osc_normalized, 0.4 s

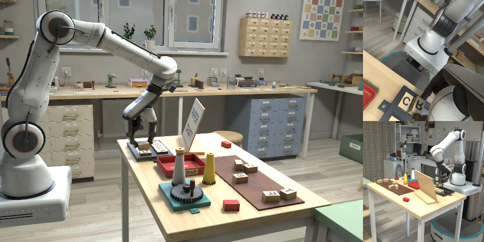R 457 112 59, 15 1 -99, -98 -9 -15, 21, tips 22 37 176, 21 94 178, 10 64 89, -15 61 79, -31 60 72. Camera 283 -1052 435, 26 93 -24, 96 -26 3

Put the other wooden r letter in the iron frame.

[-0.003, -0.004, -0.063, 0.000, 0.000, 0.000, 0.92, 0.000, 0.000, 0.000, 0.000, 0.000, 0.000, 0.000, 0.000, 0.000, 0.000, 0.000, 0.000, 0.000, 0.000, 0.000]
